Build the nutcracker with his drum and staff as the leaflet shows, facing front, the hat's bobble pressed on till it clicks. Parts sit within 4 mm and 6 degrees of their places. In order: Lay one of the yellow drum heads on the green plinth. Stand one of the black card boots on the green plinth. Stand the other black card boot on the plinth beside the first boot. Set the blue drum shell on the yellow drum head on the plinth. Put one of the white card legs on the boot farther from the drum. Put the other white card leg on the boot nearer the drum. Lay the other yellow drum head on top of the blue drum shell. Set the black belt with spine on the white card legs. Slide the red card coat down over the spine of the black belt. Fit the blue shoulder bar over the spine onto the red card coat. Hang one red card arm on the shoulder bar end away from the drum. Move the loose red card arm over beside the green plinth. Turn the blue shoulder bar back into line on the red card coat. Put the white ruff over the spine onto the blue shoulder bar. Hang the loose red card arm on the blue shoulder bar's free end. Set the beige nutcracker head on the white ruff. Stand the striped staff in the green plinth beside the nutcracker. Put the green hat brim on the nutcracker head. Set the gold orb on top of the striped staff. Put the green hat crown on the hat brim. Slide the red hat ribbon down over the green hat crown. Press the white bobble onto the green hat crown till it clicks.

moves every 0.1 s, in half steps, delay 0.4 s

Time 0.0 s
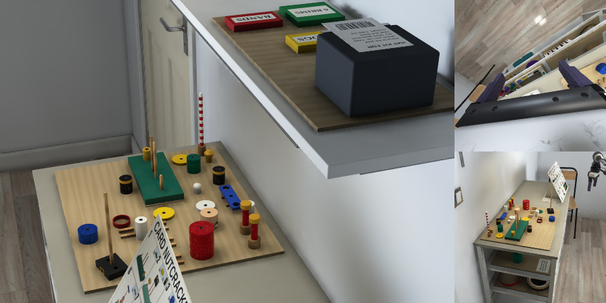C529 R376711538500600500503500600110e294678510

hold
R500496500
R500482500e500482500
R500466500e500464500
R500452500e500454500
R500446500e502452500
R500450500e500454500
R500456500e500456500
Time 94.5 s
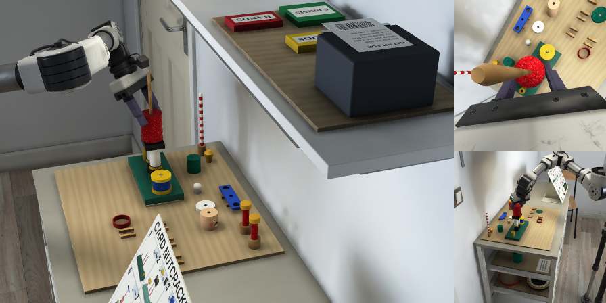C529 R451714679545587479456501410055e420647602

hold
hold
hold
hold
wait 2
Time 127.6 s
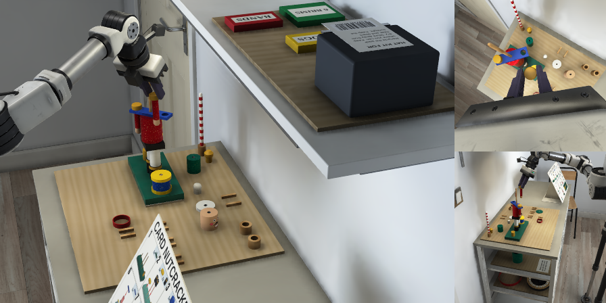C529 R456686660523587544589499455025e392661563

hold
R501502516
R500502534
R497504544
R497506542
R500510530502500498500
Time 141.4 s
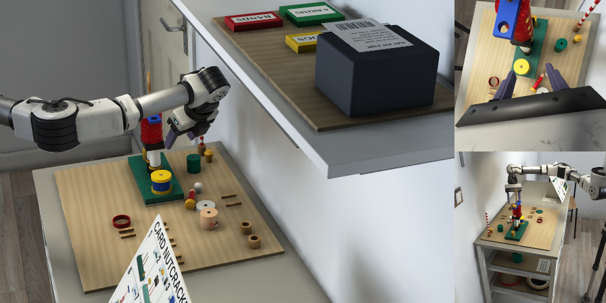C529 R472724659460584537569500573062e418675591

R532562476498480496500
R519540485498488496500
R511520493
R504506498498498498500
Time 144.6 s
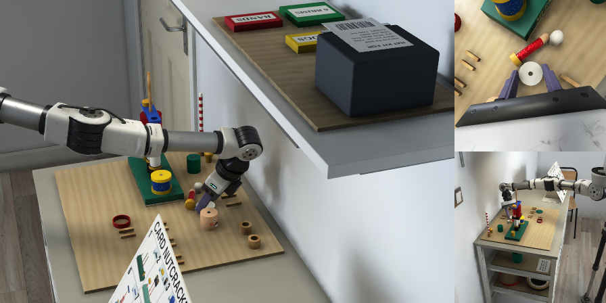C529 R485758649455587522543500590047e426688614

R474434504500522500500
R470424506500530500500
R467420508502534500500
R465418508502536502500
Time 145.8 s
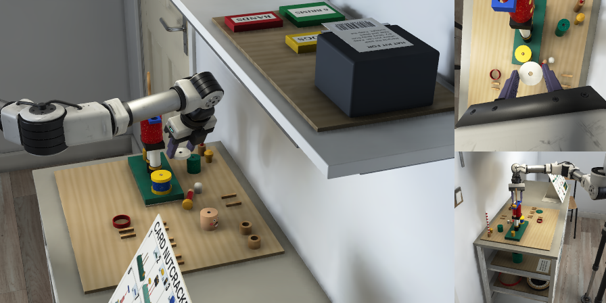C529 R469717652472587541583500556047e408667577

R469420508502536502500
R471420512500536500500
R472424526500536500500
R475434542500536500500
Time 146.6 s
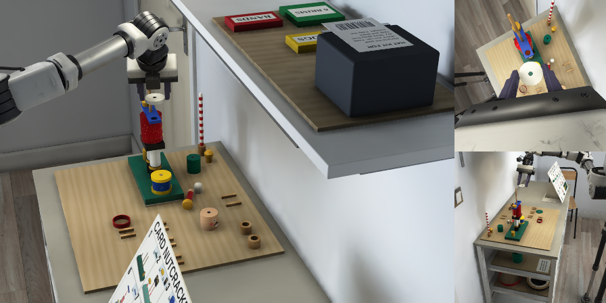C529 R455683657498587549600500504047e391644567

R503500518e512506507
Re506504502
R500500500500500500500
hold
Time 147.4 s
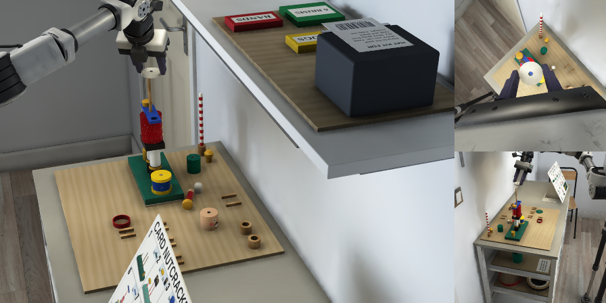C529 R454677671509587549598500481047e394640571

R487504541e523508518
R487506541e529522516
R492512528e521520511
R495516512
R498516504
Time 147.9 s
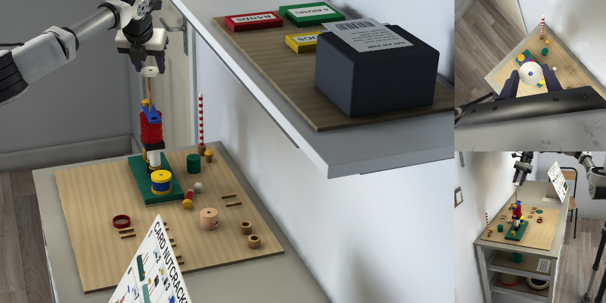C529 R452677675509587549598500481047e397640573

R500514500
hold
hold
R500500500
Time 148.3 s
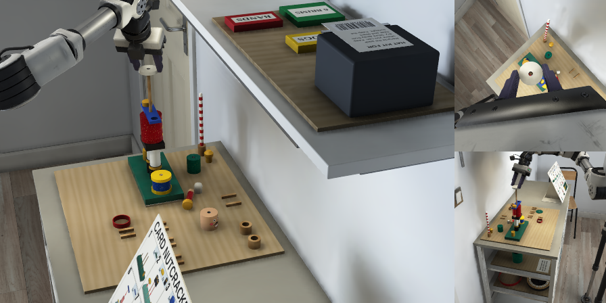C529 R451680680509587549598500481047e400643575

hold
R500504500
R500516500
R500534500
R500558500
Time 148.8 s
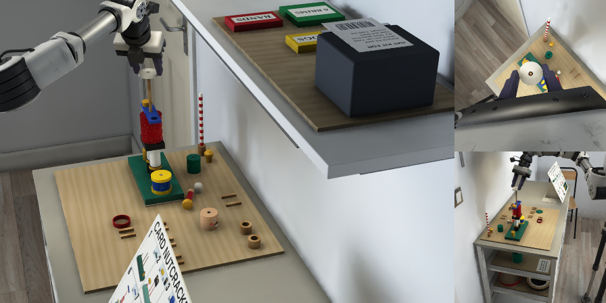C529 R451681680509587549598500481047e400643574

R500578500
R500584500
R500576500
R500554500
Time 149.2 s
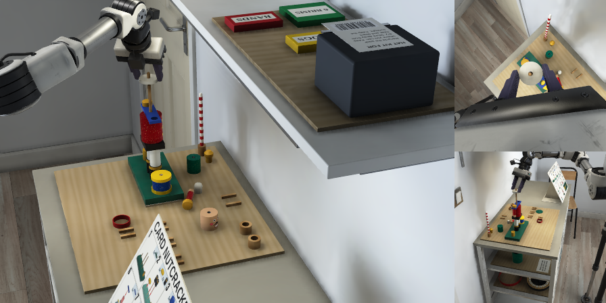C529 R451689681509587549598500482047e400646574

R500532500
R500514498
hold
hold
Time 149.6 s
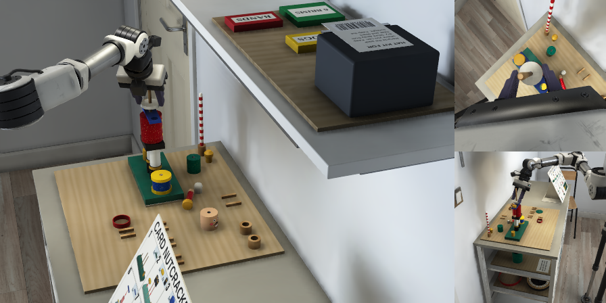C529 R451704681509586549598500482047e402653572

hold
R500502500498500502515
hold
R500502500500500500500
hold
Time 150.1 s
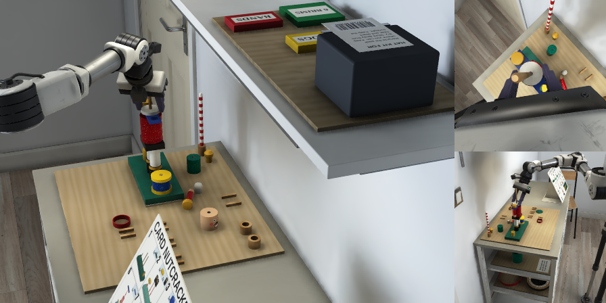C529 R451706681509586549598500482047e402654572

hold
hold
hold
hold
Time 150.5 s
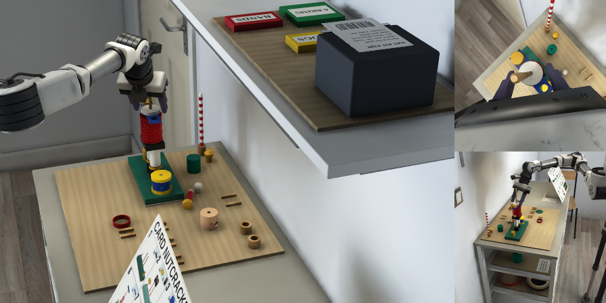C529 R451706680509587549598500481062e402654572

R500484500
R500470498
R501470486
R502478470
R502488438
R504500412500500500482
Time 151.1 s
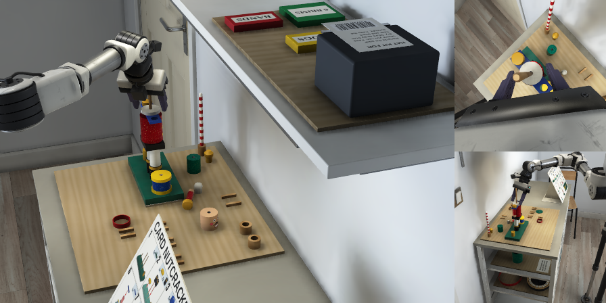C529 R451704680509587549598500482062e402653572

R510512410
R515520425
R513522449498506502500
R510518473494514502500
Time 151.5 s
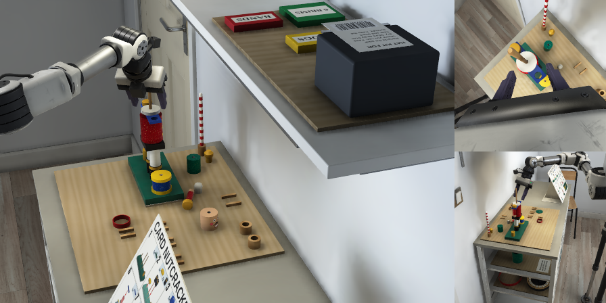C529 R451700671509587549598500481062e397653568

R509514485490522501500
R509512487488530503500
R509512487488536505500
R509514489488536505500
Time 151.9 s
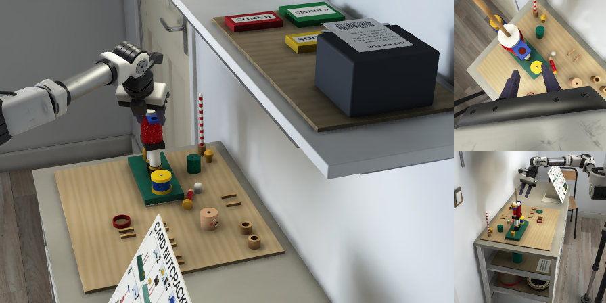C529 R454704657510587548598501478044e389658561

R509514489488534505500
R509514489489534507500
R507514488489536507500e515488515
R507514488489536509500e519500513
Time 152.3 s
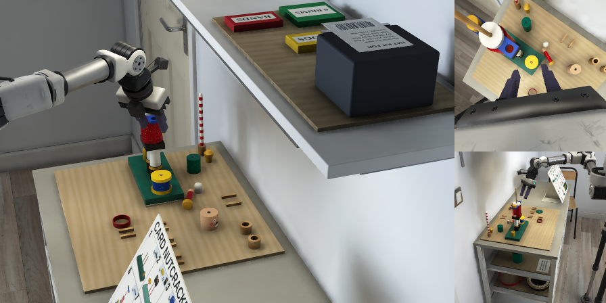C529 R456707653518592535589500453044e388648563

R507516490491534509500e521492519
R507516490491536509500e523498520
R507514492491536509500e525510516
R507514492491534511500e525508518
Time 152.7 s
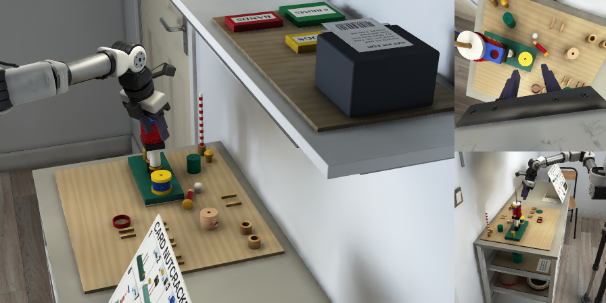C529 R458710651520595522573500432044e391644566

R504516494493534512500
R504516494493536512500
R504516494495536512500
R506514494495534512500
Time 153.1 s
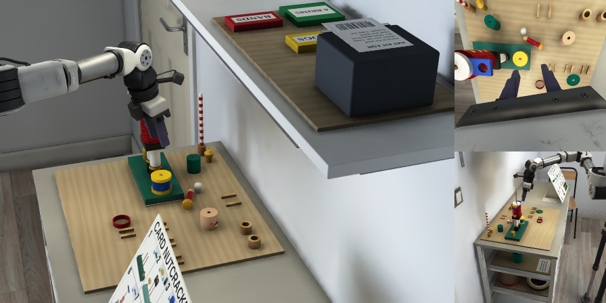C529 R460714649517598511553500415044e396645570

R504514494497534514500
R504514496497536514500
R504516496497536514500
R504514498499532512500
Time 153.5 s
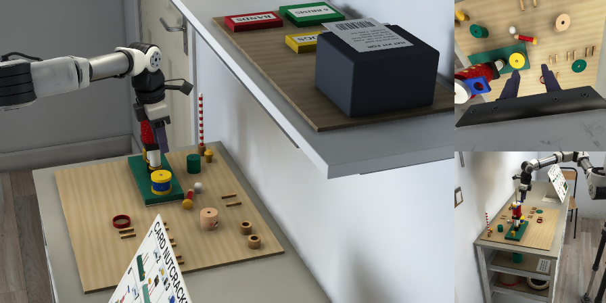C529 R460717648511599504531500405044e399643574

R502508498500520506500
R500502500
R500500500500500500500
hold
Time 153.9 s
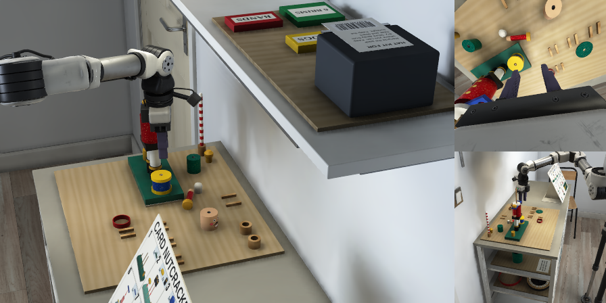C529 R462721647501600500502500400044e404644579

R500502498500502502500
R502506498500514506500
R504512498501528510500
R504514498503534512500
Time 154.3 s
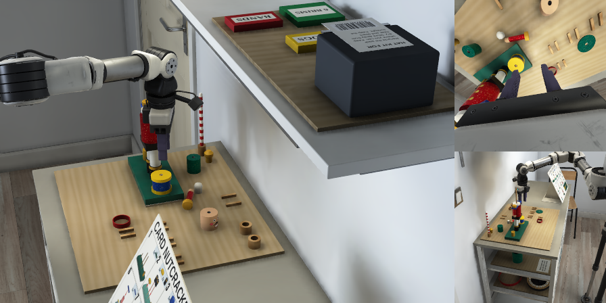C529 R462721647500600500499500400044e405644579

R504514500503536512500
R504514500503536512500
R506516498505536512500
R506514498505534512500
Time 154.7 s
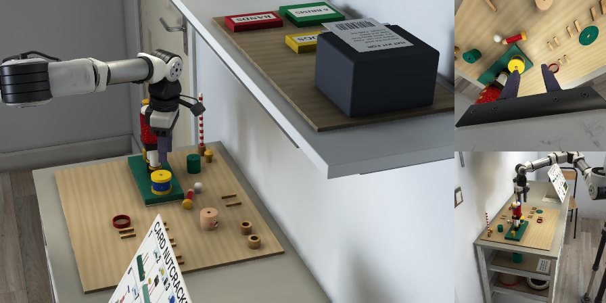C529 R462723647494600501485500401044e406645580

R506514500505534512500
R504514502507536511500
R506514500509536511500
R506514500509534511500
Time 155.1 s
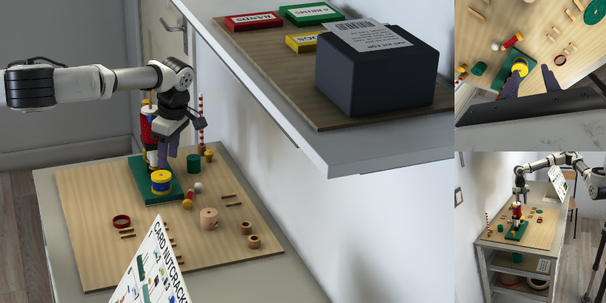C529 R464726647485599507456500410044e408649581

R508514501509534509500
R508514503509536509500
R508514501509536509500
R508514501512534507500
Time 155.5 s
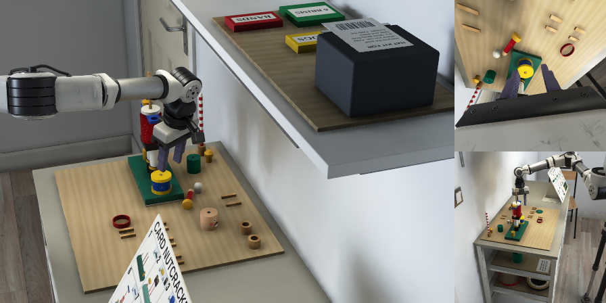C529 R465729647480597517437500423044e408652580

R508514501512534507500
R510514501512536507500
R510514503512536505500
R510514503512534503500
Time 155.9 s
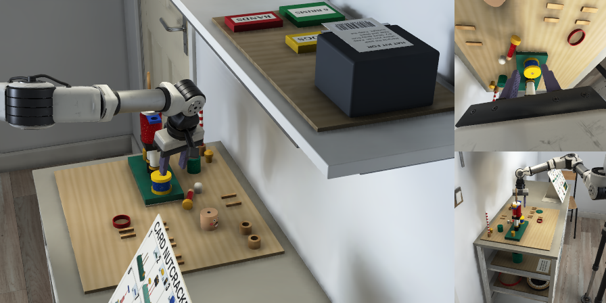C529 R466732647480594529418500442044e408656578

R510512501514534503500
R512512501514536503500
R512514499514534503500
R510512501512530501500
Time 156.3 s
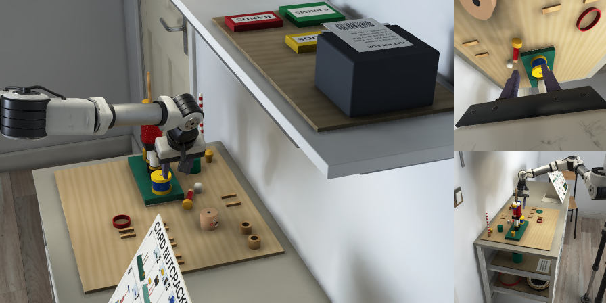C529 R468735648486589543405500469044e404660573

R512514499510526499500
R518530495506516500500
R525546492502506500500
R524546494
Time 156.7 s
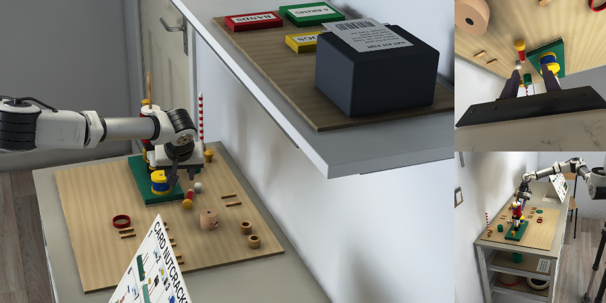C529 R471738648497584554400500494044e400664568

R518536493
R508520497
R502508498
hold
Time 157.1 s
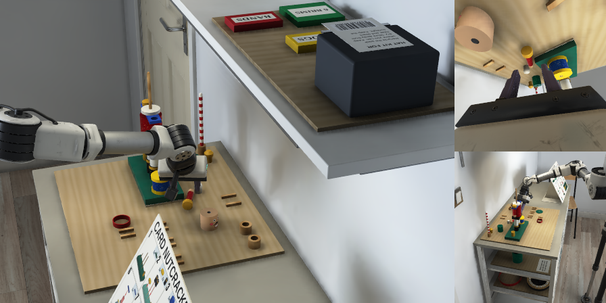C529 R475745647501582557400500501044e400668568

hold
hold
hold
hold
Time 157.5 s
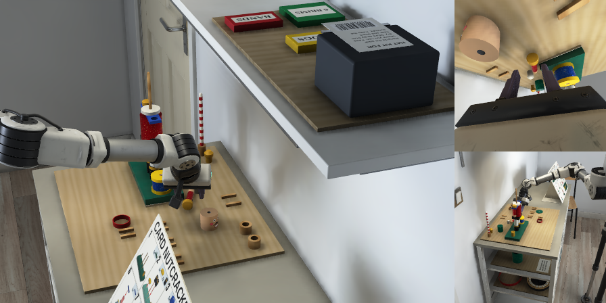C529 R477749646501583556400500501044e402672570

R500498500
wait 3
R496508500500504500500
R492516501500506500500e493510491
R490528501500506500500
R492536503500506500500
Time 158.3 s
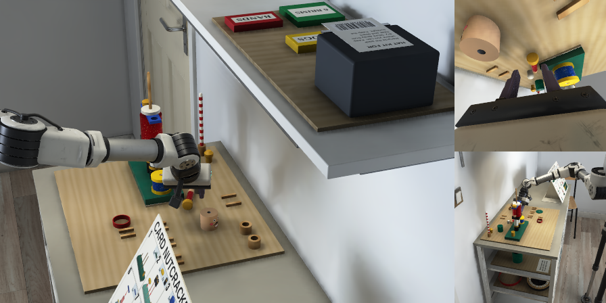C529 R477748646501583556400500501044e402671570

R496534502
R498524500
R500512500
hold
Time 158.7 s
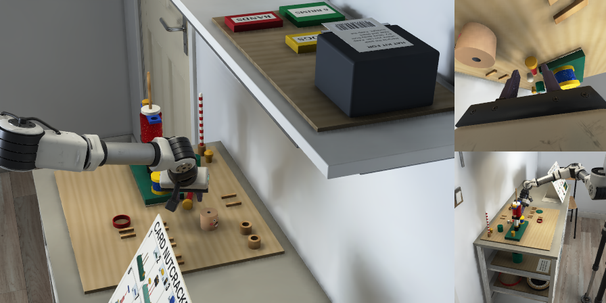C529 R475752646503583556400500505044e401673569

hold
R500500500500500500478
hold
hold
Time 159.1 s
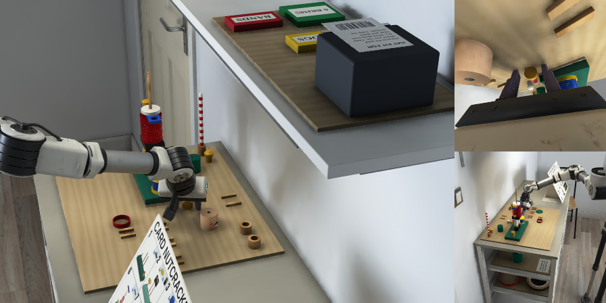C529 R475757647504583556400500506044e401676569

hold
hold
hold
R500500500500500500497
R500500500500500500497
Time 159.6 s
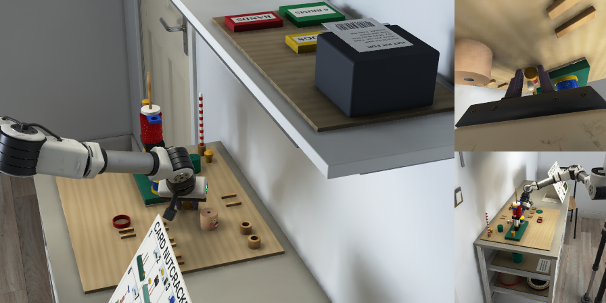C529 R475757647504583556400500506025e401676569

R500500500500500500497
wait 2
R500484500
R500464500
R498448502
R495436508
R493424516
R488418523
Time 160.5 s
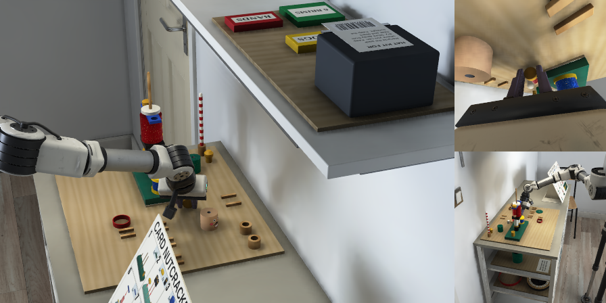C529 R475754647504583556400500506025e401674568

R487434519500498500500
R491454513498492502500
R493472508494482502500
R494482506490472499500
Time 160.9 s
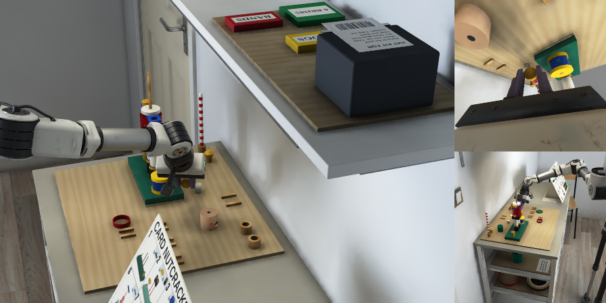C529 R473738650504583556400500506025e399663568

R492486503486466499500
R494484502484466499500
R494484502484466497500
R494484502486464497500
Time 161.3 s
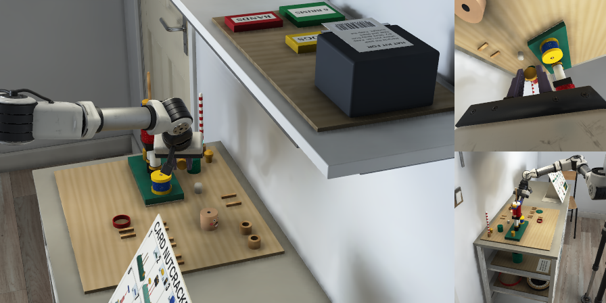C529 R471731652497585552400500494025e401659570

R494484502486464495500
R496484502486464495500
R496484502486464493500
R496484502486466493500
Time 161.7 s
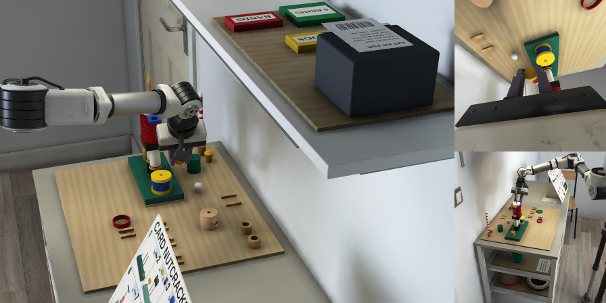C529 R470727652486591540405500467025e406655576

R496484500487466491500
R496482500487466491500
R496482502489464491500
R498484504489464489500
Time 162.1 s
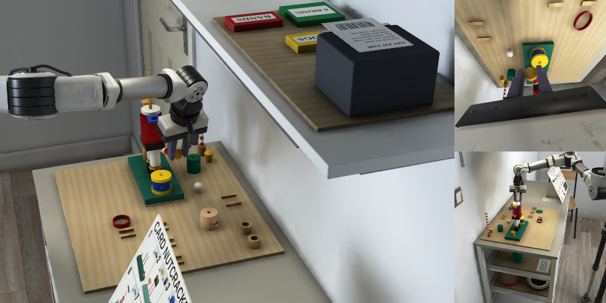C529 R469724652482594528416500446025e408652581

R500484502491466487500
R498482502491466489500
R500482502491464487500
R500482504493464487500e498492500
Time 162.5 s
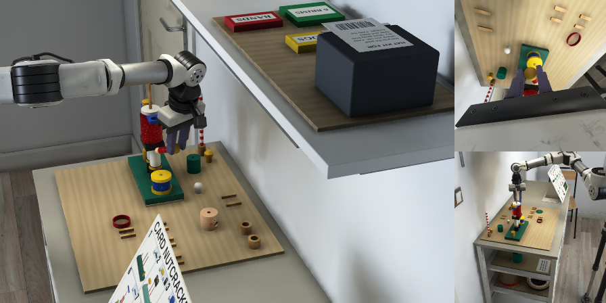C529 R468720652484598515433500426025e410647585

R500484504495466488500e496494496
R500484504495466486500e497502492
R500482504495464486500e495510488
R500482504497464486500e493506487
